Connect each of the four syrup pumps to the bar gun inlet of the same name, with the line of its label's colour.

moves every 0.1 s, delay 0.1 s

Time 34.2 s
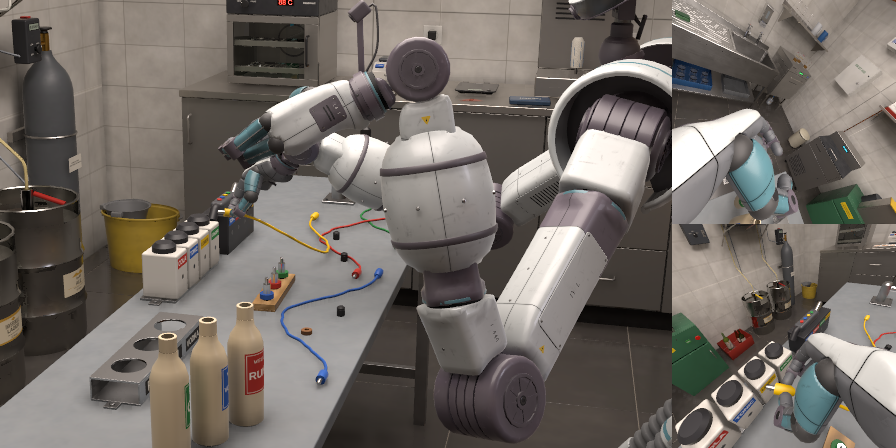C516 R448662798448582476485520597003t523540633i527570635m509555579e586655791 L475570585428539557550473582020t524470633i525413635m509446593e559653565

R497511500498519497500e483494484
R496519501498519497500
R495524501498518497500
R496528500498518497500
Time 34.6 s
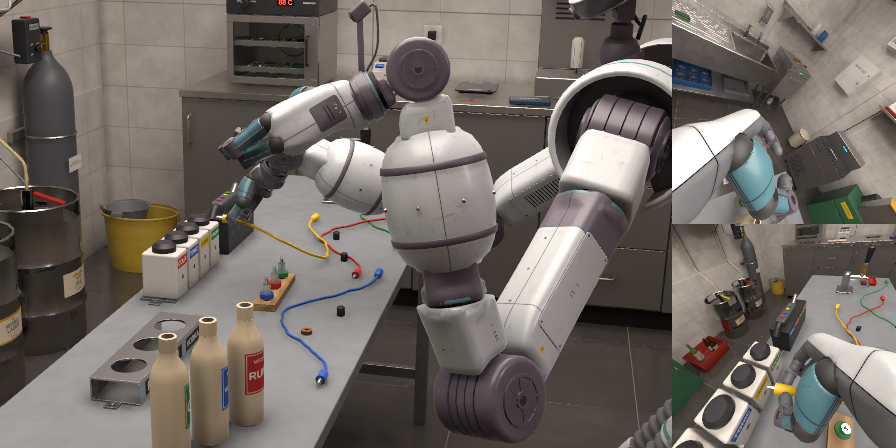C516 R446667799446583487513523596003t523540633i527570635m509555579e580654783 L475570585428539557550473582020t524470633i525413635m509446593e559653565

R496528500498517497500
R496529501499511498500
R496530501500505498500
R496530501t505520490i503484490m500501499e499502496
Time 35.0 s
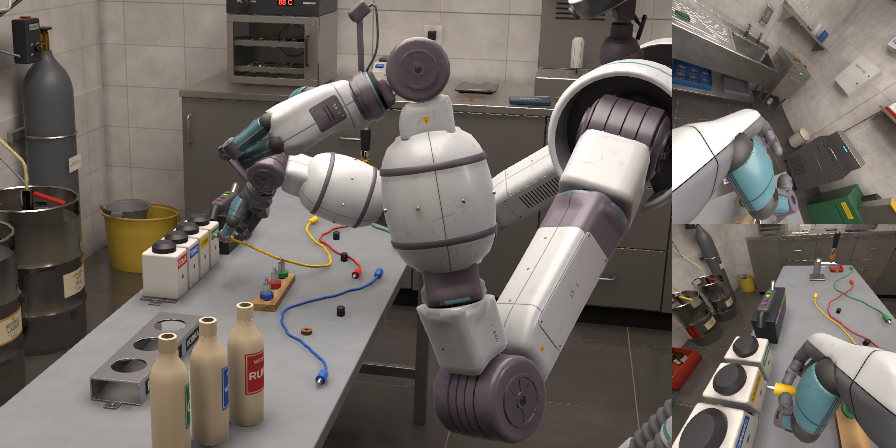C516 R444680800447585496533524591003t523540633i527570635m509555579e576653776 L475570584428539557550473582020t524470633i525413635m509446593e559653565

R496526501t504516492i502487493e500502498
R498517501t504518491i502485491e501502499
Rt504520490i503483490
Rt504517492i502486492
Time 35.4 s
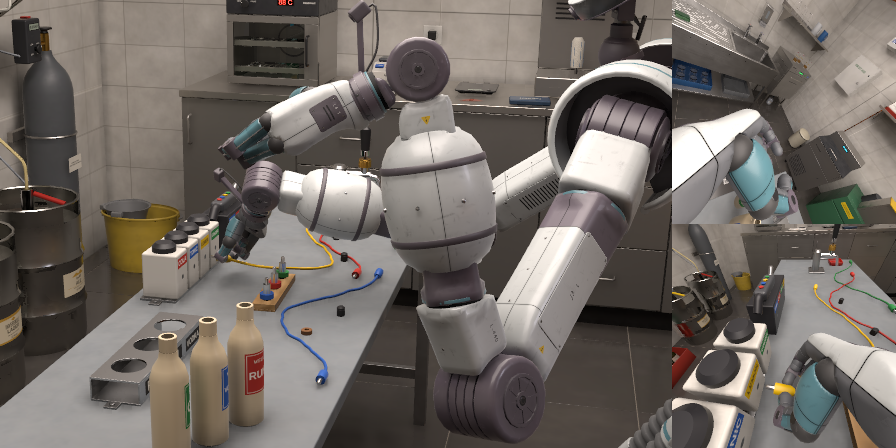C516 R443689800448585497534524591003t524540633i531570635m509556578e576654776 L475570585428539557550473582020t524470633i525413635m509446593e559653565

Rt504513494i498489494m500500498
Rt504509496i500492496m500500499
hold
Rm500500501
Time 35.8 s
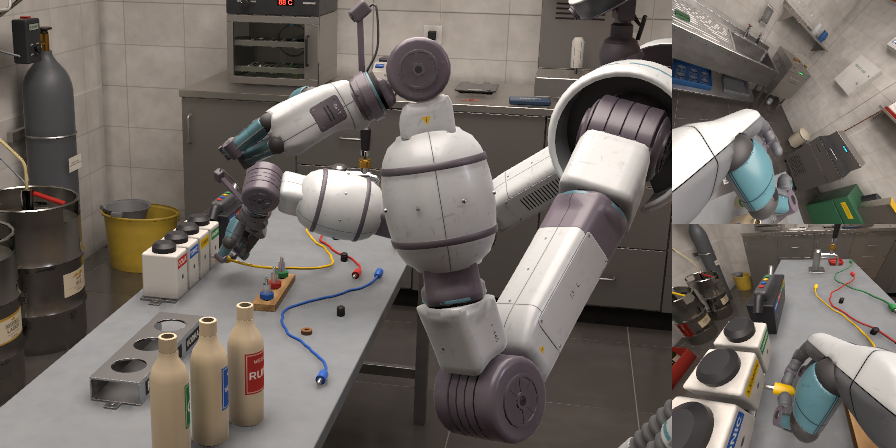C516 R443688800448585497533524591004t525539633i528571635m509556577e576654776 L475570585428539557550473582020t524470633i525413635m509446593e559653565

hold
hold
R498500501500499499500
R496500502499498497500
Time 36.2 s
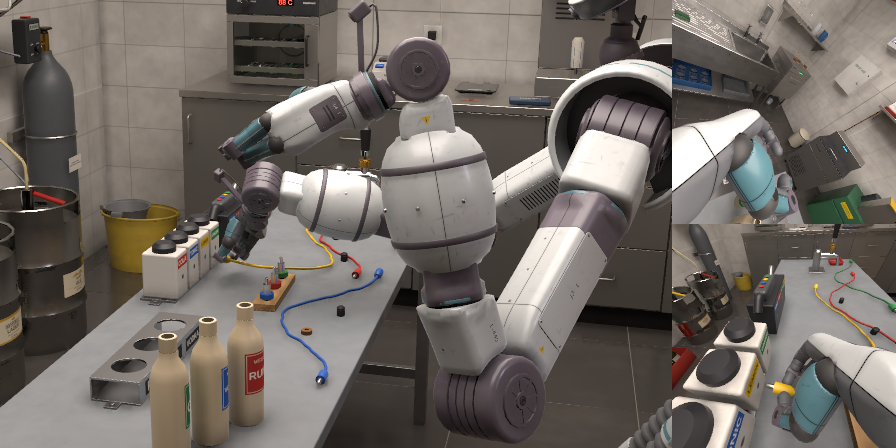C516 R443688800448585497533524591004t526539633i527571635m509556578e575653776 L475570585428539557550473582020t524470633i525413635m509446593e559653565

R495499503499498495500
R496499503499498495500
R497499501499498497500
hold
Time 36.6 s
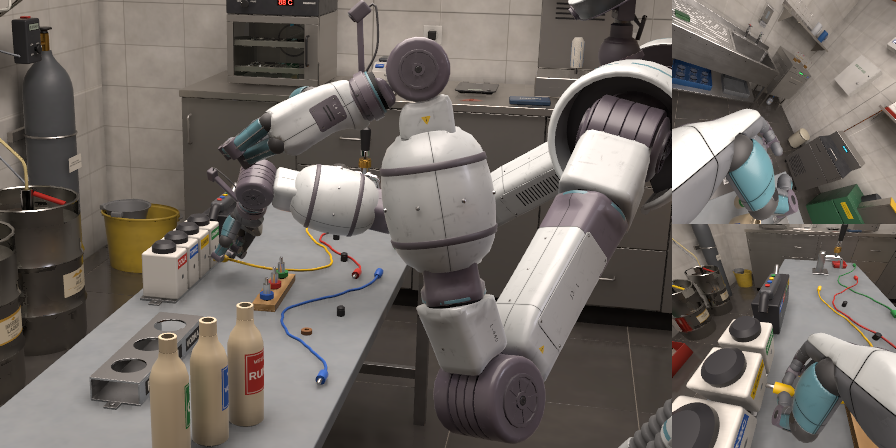C516 R442688801454588494532523592004t526539633i527571635m509556578e572649775 L475570585428539557550473582020t524470633i525413635m509446593e559653565

hold
hold
hold
Rt501510496
hold
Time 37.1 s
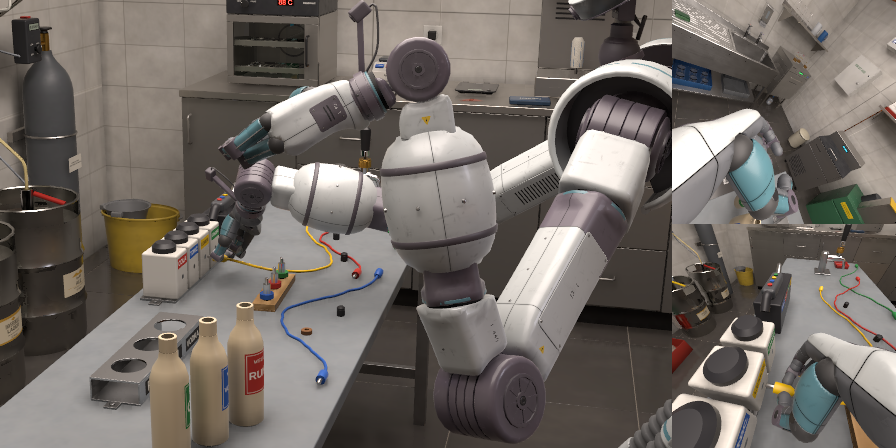C516 R441688801454589493531523592004t526539633i527571635m509556578e572649775 L475570585428539557550473582020t524470633i525413635m509446593e559653565

R500500500500499500500
R500500501500497500500
R500500501500495500500
R500500501500494500500
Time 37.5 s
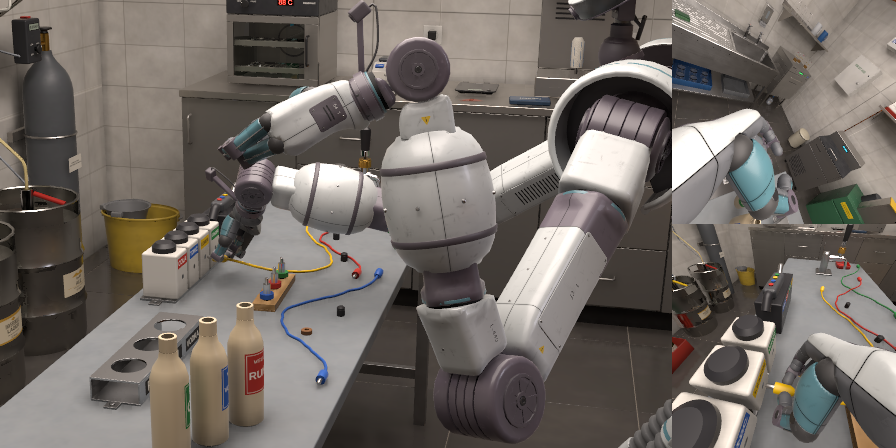C516 R441688801454589492529523593004t525540633i527571635m509556578e573650776 L475570585428539557550473582020t524470633i525413635m509446593e559653565

R500500500500495500500
hold
hold
hold
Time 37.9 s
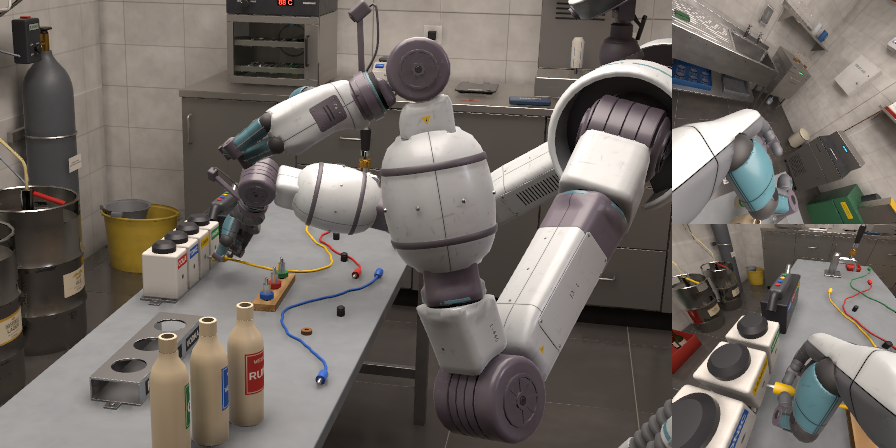C516 R441688801455589489523523594004t525539633i527571635m509556578e574650777 L475570585428539557550473582020t524470633i525413635m509446593e559653565

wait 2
R498501501
R495501502
R494500502
R494499501
